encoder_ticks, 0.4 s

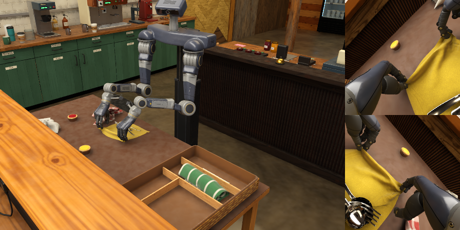R joints -20 19 18 87 5 -69 -17, 545 -123 29, 1 0 -100, 95 31 1, 52, tips 15 13 124, 24 81 125, 7 80 125, -10 40 66, -22 39 60. L joints 19 25 -44 83 6 -65 18, 558 91 26, 2 0 -100, -98 17 -2, 0, tips 16 -40 125, 22 -52 126, 8 -51 126, -13 -47 121, -28 -49 110. Torso joints 649. Base. Camera 1514 1401 964, -65 -62 -44, -69 72 0
1821,2265,2253,3036,2102,1264,1853,52,15,13,124,24,81,125,7,80,125,-10,40,66,-22,39,60,2260,2337,1545,2997,2122,1309,2250,0,16,-40,125,22,-52,126,8,-51,126,-13,-47,121,-28,-49,110,649,0,0,2048

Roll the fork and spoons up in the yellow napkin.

1823,2266,2253,3028,2102,1273,1850,52,15,13,124,24,80,125,6,81,125,-10,40,66,-21,39,59,2257,2339,1546,2988,2121,1318,2252,0,21,-86,98,18,-25,112,5,-38,118,-13,-47,121,-28,-49,110,649,0,0,2048
